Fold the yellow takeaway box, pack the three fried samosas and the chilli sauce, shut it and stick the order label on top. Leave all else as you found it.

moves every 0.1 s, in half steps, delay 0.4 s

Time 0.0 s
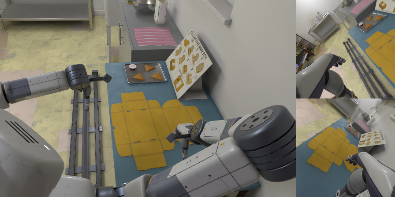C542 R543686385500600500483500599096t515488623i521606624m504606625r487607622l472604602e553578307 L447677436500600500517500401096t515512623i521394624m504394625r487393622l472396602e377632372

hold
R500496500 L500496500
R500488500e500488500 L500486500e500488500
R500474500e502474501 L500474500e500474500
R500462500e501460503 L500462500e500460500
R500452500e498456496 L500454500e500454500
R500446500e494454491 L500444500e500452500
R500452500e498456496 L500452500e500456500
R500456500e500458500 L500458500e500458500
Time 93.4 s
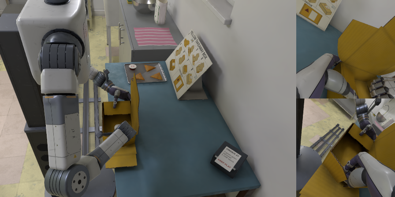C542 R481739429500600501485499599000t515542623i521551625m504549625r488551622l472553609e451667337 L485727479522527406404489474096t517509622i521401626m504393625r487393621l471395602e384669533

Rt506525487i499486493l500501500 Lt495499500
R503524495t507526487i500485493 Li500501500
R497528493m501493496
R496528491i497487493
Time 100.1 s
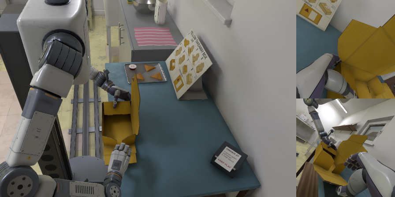C542 R483724400513573567513432572061t515508625i521584626m504585626r487585622l473587609e420654328 L485727479522527406404489474096t517510622i521394624m504393625r487393621l471395602e384669533

R497480517t500504500 Lt497498500
R497492508t501505500
R499500502500500500500 Lt495498500
Rt501505500
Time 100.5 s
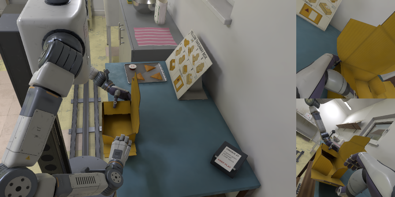C542 R483717405509578562511438578063t515506624i521584626m504585626r487585622l473587609e423648323 L485727480522527406404489474096t517510622i521394624m504393625r487393621l471395602e384669533

Rt501505500
R500492514497498501500t501506500
R499478532490492501500 Li500501500
R494470546486488503500
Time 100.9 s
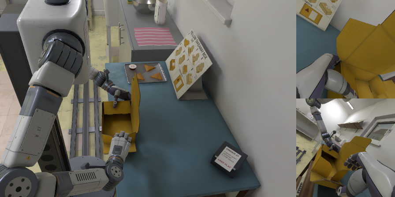C542 R483716406509579561511439578062t515507624i521584626m504585626r487585622l473587609e423648323 L485727480522527406404489474096t517510622i521394624m504393625r487393621l471395602e384669533

R492468550486488503500e555478476 Li500502500
R492472550487488501500 Li501504501
R493474552488488500500
R493480552488490500500t501505500 Li501505502
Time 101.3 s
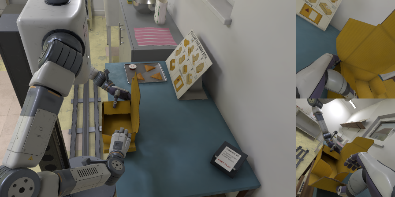C542 R482713411505583556507443582061t515509624i521584626m504585626r487585622l473587609e428645320 L485727480522527406404489474096t517510622i521395624m504393625r487393621l471395602e384669533

R492484554488490500500 Li500505502
R493488557488490500500 Li500505502
R493494557488490500500t499500500 Lt498498500i500505501
R493500557488492500500t499497500
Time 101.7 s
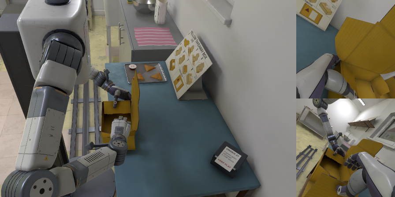C542 R480708421500588548501452588060t515509624i521584626m504585626r487585622l473587609e440644318 L485727480522527406404488474096t517510622i521398625m504393625r487393621l471395602e384669533

R494506555489492498500t499496500
R496506540 Lt496497501i500504501
R500504519497498501500
R500502504
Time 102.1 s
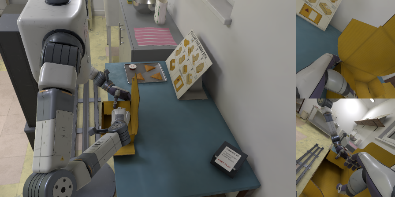C542 R478707433497591540494459591057t515512624i521584626m504585626r487585622l473587609e448651322 L486727479522527406404489474096t517510622i521403626m504393625r487393621l471395602e384669533

Lt496497500
Lt497497500i499502500
R499500497498504499500 Lt496497500
R501502491494514501500 Lt497497501
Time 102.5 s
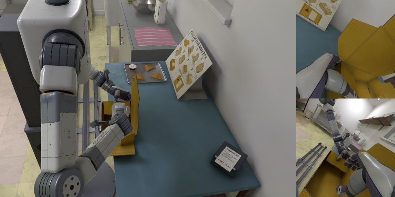C542 R478708438496593537492462592060t515510624i521584626m504585626r487585622l473587609e450657327 L485727479522527406404489474096t517510622i521404627m504393625r487393621l471395602e384669533

R501504487493526503500 Lt496497501i500502501
R499506483492532505500
R499506483492532505500
R500504486492532505500 Li500501500
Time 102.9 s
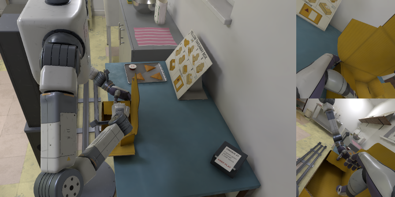C542 R478708438498593536496464593060t515510624i521584626m504585626r487585622l473587609e448656326 L485727479522527406404489474096t517510622i520404626m504393625r487393621l471395602e384669533

R502506485491532504500 Lt500498500i501500500
R501506484491532504500 Li501499499
R501506484491532504500 Lt496498500
R501506484491534504500 Lt495498500
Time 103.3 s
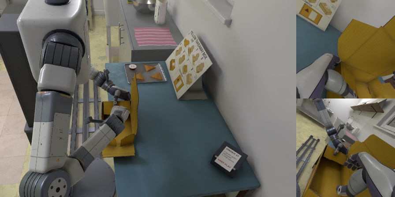C542 R478709434502595531519469593060t515510624i521584626m504585626r487585622l473587609e438655325 L485727479522527406404489474096t517510623i520403627m504393625r487393621l471395602e384669533

R502506485490534505500 Lt494498500i500502501
R502506485490532505500
R502506485491532504500 Lt499498500i500503501
R501506484491532504500 Lt500498500i500502500
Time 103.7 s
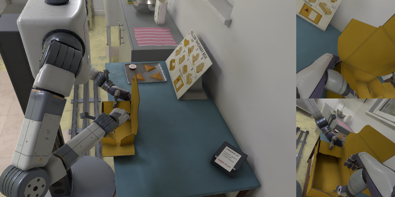C542 R479711430505597524541476588060t515509624i521584626m504585626r487585622l473587609e422657330 L485727479522527406404489474096t518510623i521402626m504393625r487393621l471395602e384669533

R501506484492532505500 Lt495497500
R502506485491532504500 Li500499500
R502506485491532504500
R502506485492530505500 Lt495498500
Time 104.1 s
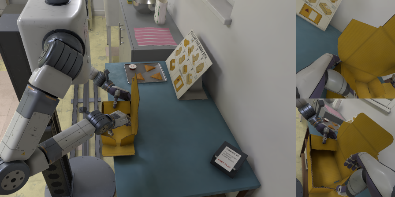C542 R479712427506598516562483577060t515509624i521584626m504585626r487585622l473587609e406659341 L485727479522527406404489474096t518510622i521404626m504393625r487393621l471395602e384669533

R502508485492530505500 Lt498498500i499502500
R503510488492530505500
R502512489492530505500e467500564 Lt496498501i500503501
R502518489492534505500e478502550 Lt497498501i500503501
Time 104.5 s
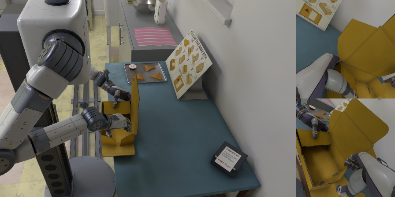C542 R479713423506599509578490562060t515509624i521584626m504585626r487585622l473587609e393660354 L485727479522527406404489474096t517509622i521401626m504393625r487393621l471395602e384669533

R504522490494536506500e485504543
R504526493497534505500e490506541 Lt495498500i500501500
R504526498498530503500e494506536 Lt500498500i500501500
R501532498498528503500e497508531 Lt497498500i500499500
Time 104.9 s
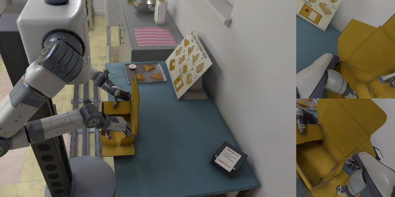C542 R480715421504600504589495545060t515509624i521584626m504585626r487585622l473587609e387660365 L485727479522527406404489474096t517510623i520402626m504393625r487393621l471395602e384669533

R501538498498524503500e502508523 Lt495498500
R503544499499518502500e507510511 Lt495498500
R502542501500514500500e510510504 Lt495498500
R500526500e506506499 Lt497498500
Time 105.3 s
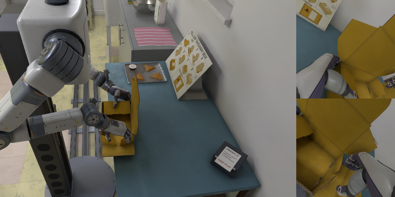C542 R480722419501600500598499521060t515509624i521584626m504585626r487585622l473587609e384661375 L485727479522527406404489474096t518510623i520403626m504393625r487393621l471395602e384669533

Re503502499 Lt496498500i501501500
Lt500498500
Lt495498500i501500500
Li500501500
